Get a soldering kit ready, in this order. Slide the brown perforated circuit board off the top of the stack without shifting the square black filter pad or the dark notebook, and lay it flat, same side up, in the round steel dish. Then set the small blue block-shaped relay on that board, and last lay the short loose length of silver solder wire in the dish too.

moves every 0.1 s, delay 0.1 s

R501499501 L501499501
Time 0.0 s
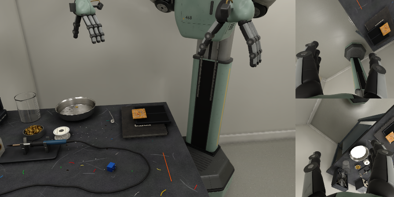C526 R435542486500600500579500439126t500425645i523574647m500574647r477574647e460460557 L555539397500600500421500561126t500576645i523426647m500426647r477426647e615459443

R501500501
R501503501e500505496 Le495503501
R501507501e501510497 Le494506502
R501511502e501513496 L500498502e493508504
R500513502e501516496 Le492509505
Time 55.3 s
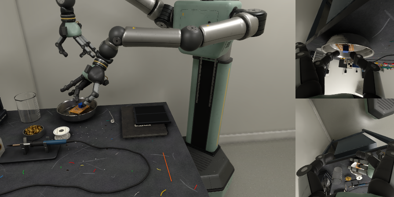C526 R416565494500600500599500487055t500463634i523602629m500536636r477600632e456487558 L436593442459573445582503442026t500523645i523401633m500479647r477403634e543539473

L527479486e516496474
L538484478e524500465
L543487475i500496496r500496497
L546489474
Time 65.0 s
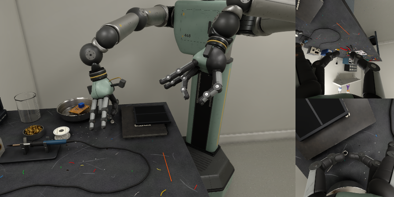C526 R467601424527595483470491405006t500492629i523602629m500516631r477603629e488525507 L533565386459573446582504442026t500523645i523397629m500479647r477401633e636515429

R501485504t500501498i500496504m500494497r500496504
R501490503t500501500i500501500m500497500r500500501
Rt500502501m500496501
R501499503i500501499m500497502
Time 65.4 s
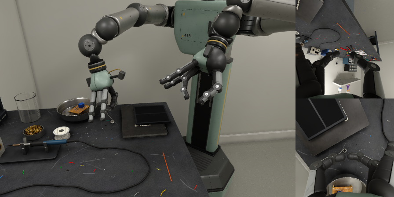C526 R467596424527595483470492405002t500493628i523602630m500513629r477601630e488523507 L533565386459573446582504443026t500523645i523397629m500479647r477401633e636515429

Rm500496501r500501499
Rm500495500
Rm500495500
R501500503t500495500i500502498m500500499r500502498
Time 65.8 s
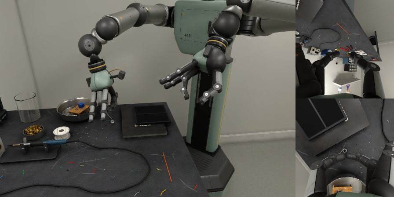C526 R467596424527595483470492405000t500494629i523601631m500509631r477601631e488522507 L533565386459573446582504442026t500523645i523397629m500479647r477401633e636515429

R501503502501503501500t500492499m500504499
R501507501502505502500t500489500m500508499
R501509501503506503500t500489500m500510500r500503497
R501509502503506503500i500503497
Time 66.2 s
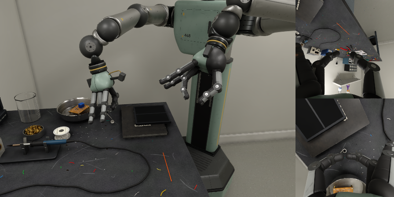C526 R467598423524596484465493406009t500486629i523601631m500513630r477601631e490525506 L533565386459573446582504442026t500523645i523397629m500479647r477401633e636515429

R501509502503506503500t500495500e505506497
R500509501503506503500e504505498
R501509502502505503500e504505499
R502509502501503502500e503506499
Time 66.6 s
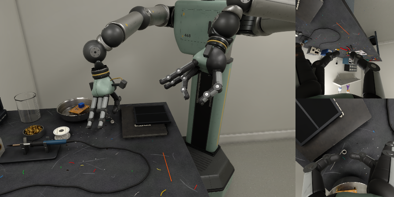C526 R467603423518597487458496410021t500480629i523601631m500519631r477601631e492526505 L533565386459573446582504443026t500523645i523397629m500479647r477401633e636515429

R501509502e500506500
R500509503e499506501
R500508504e499506501
R501507503
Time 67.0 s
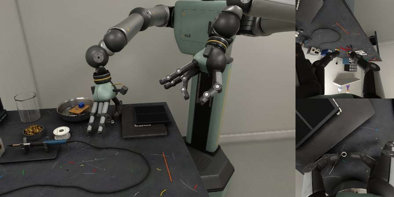C526 R467607422517598487456496410022t500480629i523601631m500519631r477601631e491527505 L533565386459573446582504442026t500523645i523397629m500479647r477401633e636515429

R501504503
R501501503
hold
hold
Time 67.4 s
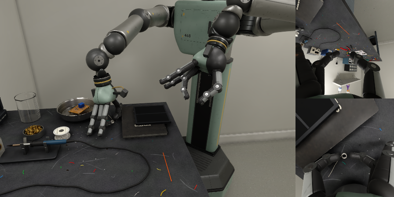C526 R467609423517598487456496410021t500480629i523601631m500519631r477601631e491528505 L533565386459573446582504442026t500523645i523397629m500479647r477401633e636515429

Rt500504500i500502498m500496500r500502498
Rt500505500m500495500
Rm500495500
Rt500504501m500495500
Rm500495500
Rt500503501m500495500
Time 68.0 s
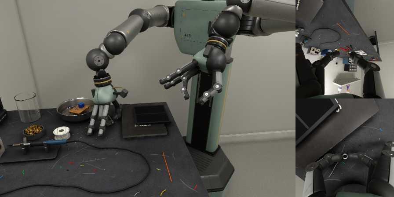C526 R467609423517598487456496410011t500485629i523600631m500513631r477601631e491528505 L533565386459573446582504443026t500523645i523397629m500479647r477401633e636515429

Rt500503500m500495500
Rt500500499i500502498m500498498r500502499
Rt500502497i500499501m500495496r500499501
Ri500495504m500495496r500495504
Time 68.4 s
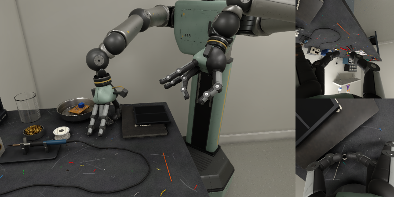C526 R467609423517598487456496410007t500486629i523600632m500511631r477601631e491528505 L533565386459573446582504442026t500523645i523397629m500479647r477401633e636515429

Rt500504498i500493505m500494497r500494505
R500499503500501500500i500493505m500495498r500494505
Ri500493505m500496499r500494505
Rt500502500i500493504m500497500r500493505
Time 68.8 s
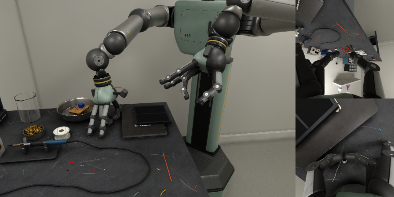C526 R467609422517598487455496411000t500489627i523592637m500506628r477599633e491528505 L533565386459573446582504442026t500523645i523397629m500479647r477401633e636515429

R501500504t500502500i500493504r500492506
R501499504t500501500i500497502m500499500r500494505
R501498504t500497501i500507496m500505501r500498501
R501496504t500492502i500513491m500512502r500501499
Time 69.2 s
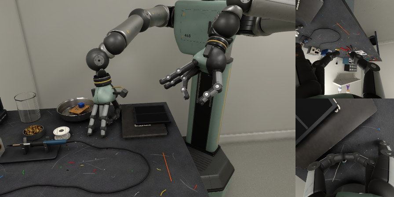C526 R467608422516598487455495411000t500489627i523586641m500505628r477597634e491528505 L533565386459573446582504442026t500523645i523397629m500479647r477401633e636515429

R501495504500502500500t500491502i500514489m500513502r500502498
R500495504501505500500t500493501r500505496
R497495505502510501500i500508493r500504496
R496497506502514502500i500506495
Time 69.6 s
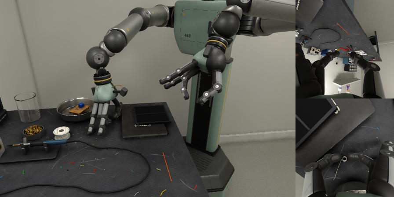C526 R467607423515598487450496413018t500482629i523597634m500517631r477597634e492527505 L533565386459573446582504442026t500523645i523397629m500479647r477401633e636515429

R495498505501517502500i500503498r500505496
R495499505502517502500t500499500i500503497
R496500506502516502500i500501499
R498502505501512502500
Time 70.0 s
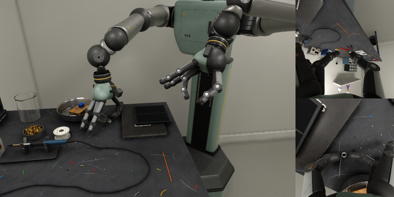C526 R464606424509599487431497428020t500480629i523602630m500518631r477602629e493528505 L533565386459573446582504442026t500523645i523397629m500479647r477401633e636515429

R498503504501507501500
R500504504500503500500
R500503504
R500502503500500500500
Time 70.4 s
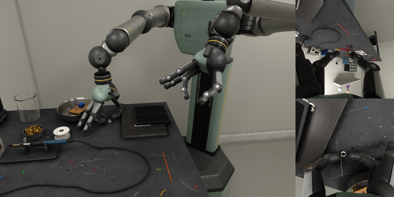C526 R464608424507599487424497435020t500480629i523602629m500518631r477603629e493530504 L533565386459573446582504443026t500523645i523397629m500479647r477401633e636515429

R501501503
hold
hold
hold
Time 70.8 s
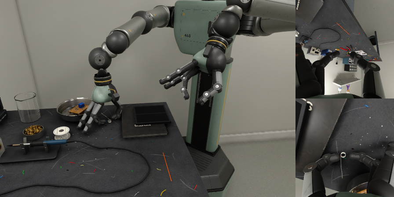C526 R463609424507599487424497435020t500480628i523602629m500518631r477603629e494530504 L533565386459573446582504442026t500523645i523397629m500479647r477401633e636515429

Rt500503501m500496500
Rt500505501m500495500
Rm500495500
Rt500504500m500495500
Rt500503500m500495500
Rt500503500m500495500
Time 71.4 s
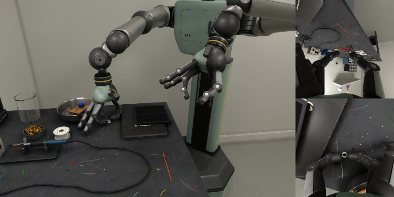C526 R464609424507599487424497435010t500485629i523602629m500513631r477603629e494530504 L533565386459573446582504442026t500523645i523397629m500479647r477401633e636515429

Rt500499499m500498498r500499501
Rt500501498i500496503m500495497r500496503
Rt500502498i500494505m500495496r500494505
Rt500504498i500494505m500494497r500494505
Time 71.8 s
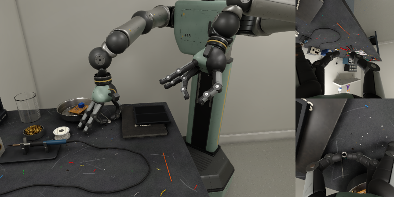C526 R463609424507599487424497435009t500485628i523600631m500511630r477601631e494530504 L533565386459573446582504442026t500523645i523397629m500479647r477401633e636515429

Ri500494505m500495498r500494505
Rt500503499i500494505m500496499r500494505
Ri500493505r500494505
R501499504i500496503r500494505
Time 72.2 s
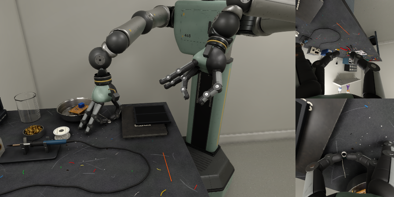C526 R463608424506599487424496435008t500485628i523594637m500510630r477598633e494530504 L533565386459573446582504442026t500523645i523397629m500479647r477401633e636515429

R501496504i500499501
R501492504t500504498i500499500
R501488504m500495497
R501484504i500499501m500494497r500497502
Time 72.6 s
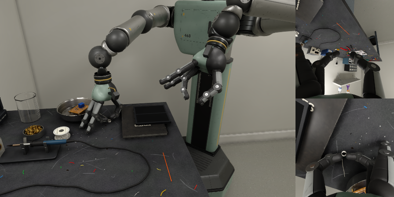C526 R463606424507599487424497435007t500485629i523590639m500510630r477593637e494528504 L533565386459573446582504442026t500523645i523397629m500479647r477401633e636515429

R501480503
R500479503t500504498i500503498r500497502
R501483504r500497502
R501488504
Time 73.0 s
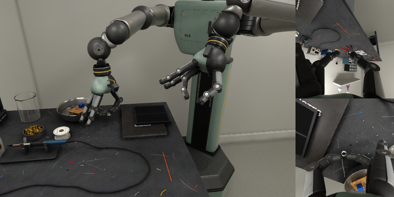C526 R463598424507599487424497435007t500485629i523588641m500510630r477590639e494523505 L533565386459573446582504442026t500523645i523397629m500479647r477401633e636515429

hold
R500498503
hold
R501499503
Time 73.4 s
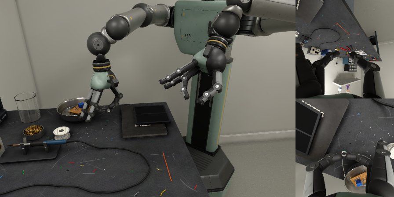C526 R463596424507599487424497435007t500485629i523587641m500510630r477588641e494523505 L533565386459573446582504442026t500523645i523397629m500479647r477401633e636515429

hold
hold
R494494504497496501500
R485489505494492501500
R474486506492488502500
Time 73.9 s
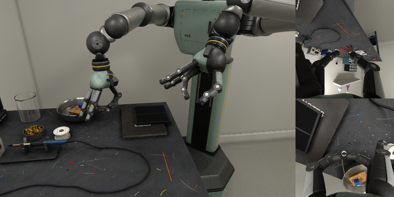C526 R460594424507598484428493431007t500485629i523587641m500510630r477588641e491521506 L533565386458573446582504442026t500523645i523397629m500479647r477401633e636515429

R468487507490485502500
R464490506488483502500
R462494506488483503500
R467499506489485503500
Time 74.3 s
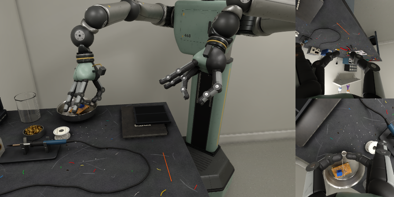C526 R445590425509595470447479418007t500485629i523587641m500510630r477588641e476517515 L533565386459573446582504442026t500523645i523397629m500479647r477401633e636515429

R473502505491487502500
R483507504495492501500
R494510502
R499507502499500500500e500506500
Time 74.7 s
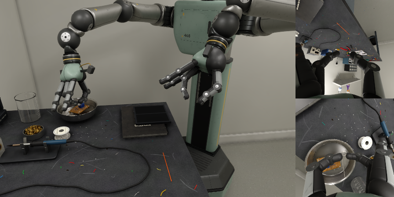C526 R437593425511592464459471414007t500485629i523587641m500510630r477588641e472520518 L533565386459573446582504442026t500523645i523397629m500479647r477401633e636515430

R500502502
hold
hold
hold
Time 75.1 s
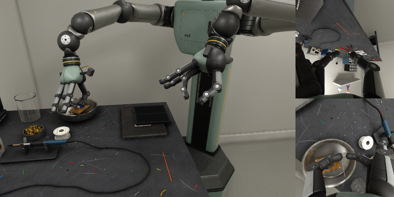C526 R436594425511592463459470414007t500485629i523587641m500510630r477588641e471520519 L533565386459573446582504442026t500523645i523397629m500479647r477401633e636515429

hold
hold
R502500503
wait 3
R501506502
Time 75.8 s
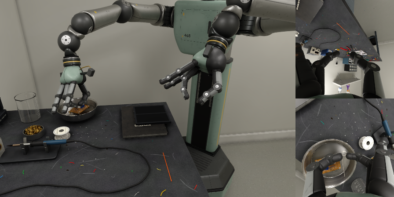C526 R436594425511592463459470414007t500485629i523587641m500510630r477588641e470520519 L533565386459573446582504442026t500523645i523397629m500479647r477401633e636515430

R501512502
R501513503
R501510503
R501508503
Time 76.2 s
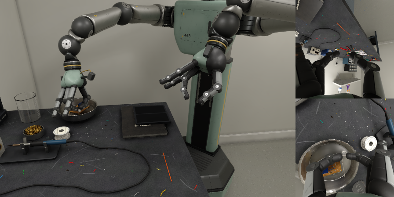C526 R436599425511592463458471414007t500485629i523587641m500510630r477588641e470523519 L533565386459573446582504442026t500523645i523397629m500479647r477401633e636515430

R501507503
R501504503
hold
R501500503
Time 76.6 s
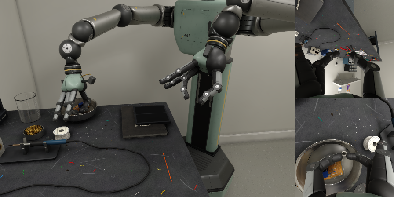C526 R436601425511592463459470414007t500485629i523587641m500510630r477588641e470524519 L533565386459573446582504442026t500523645i523397629m500479647r477401633e636515430

hold
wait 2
Rt500502499i500501500m500497499
Rt500499500m500499500
Rm500501500
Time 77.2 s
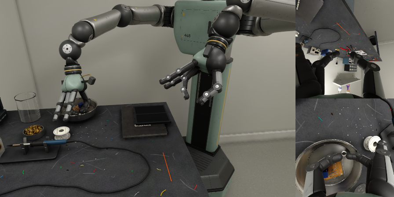C526 R436602425511592463459470414007t500485629i523587641m500510631r477588641e470525519 L533565386459573446582504442026t500523645i523397629m500479647r477401633e636515430

hold
Rt500498500i500500501m500502500r500501499
Rt500496500i500508495m500505500r500508495
Rt500497500i500510493m500505500r500509494
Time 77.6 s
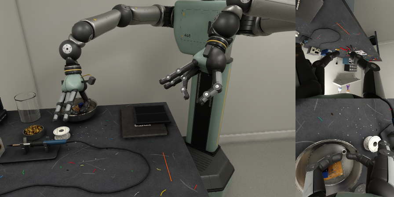C526 R436602425511592463459470414010t500484629i523589640m500512631r477588640e470525519 L533565386459573446582504442026t500523645i523397629m500479647r477401633e636515430

Ri500510492r500510492
Rr500508493
Ri500507494r500504497
Ri500507494r500506495
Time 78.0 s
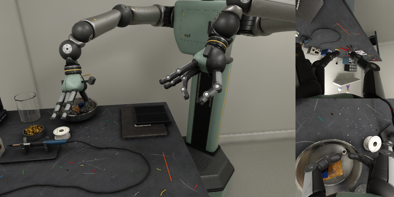C526 R436602425511592463459470414016t500482628i523596635m500516631r477596635e470525519 L533565386459573446582504442026t500523645i523397629m500479647r477401633e636515430

R501498503i500507494r500507494
R501495503i500504496r500504497
R501490503
R501483503
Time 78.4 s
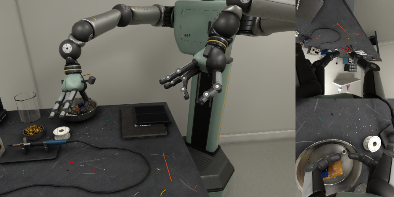C526 R436600425511592463458471414017t500482629i523602630m500516631r477602630e470523519 L533565386459573446582504442026t500523645i523397629m500479647r477401633e636515430

R501475503
R504469508
R509466517
R514465526
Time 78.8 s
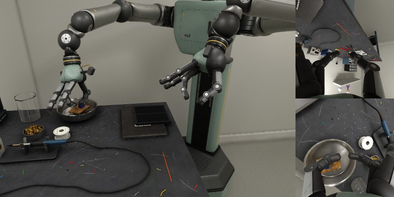C526 R438589427511592463459470414017t500481629i523603629m500516631r477602629e466515524 L533565386458573446582504442026t500523645i523397629m500479647r477401633e636515429

R517464533e474470540
R518465535
R519466533
R516473527
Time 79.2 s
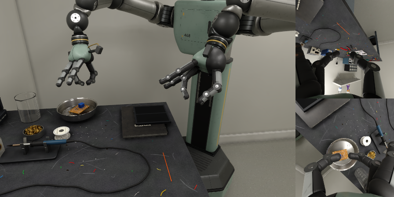C526 R444574440511592462458470414017t500481629i523603629m500516631r477602629e455503543 L533565386459573446582504442026t500523645i523397629m500479647r477401633e636515429

R512481520
R507490512
R503495505
hold
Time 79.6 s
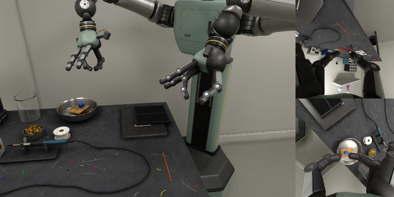C526 R449567447511592463458470414017t500481629i523603629m500516631r477602629e453500549 L533565386459573446582504442026t500523645i523397629m500479647r477401633e636515429

hold
R501499502
R501499502
hold
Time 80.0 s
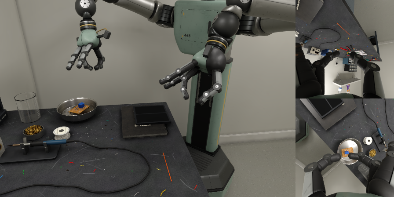C526 R449566448511592463458470414017t500481629i523603629m500516631r477602629e453500549 L533565386459573446582504442026t500523645i523397629m500479647r477401633e636515429

hold
hold
hold
hold
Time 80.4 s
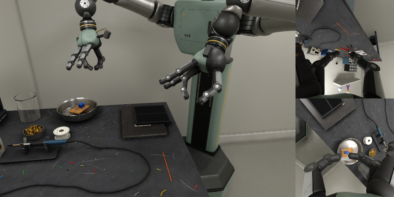C526 R449567447511592463458470414017t500481629i523603629m500516631r477602629e453500549 L533565386459573446582504442026t500523645i523397629m500479647r477401633e636515429

hold
hold
hold
hold
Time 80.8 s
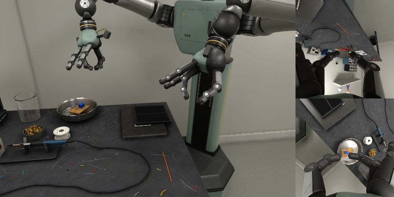C526 R449567447511592463458470414017t500481629i523603629m500516631r477602629e453500549 L533565386459573446582504442026t500523645i523397629m500479647r477401633e636515429

done
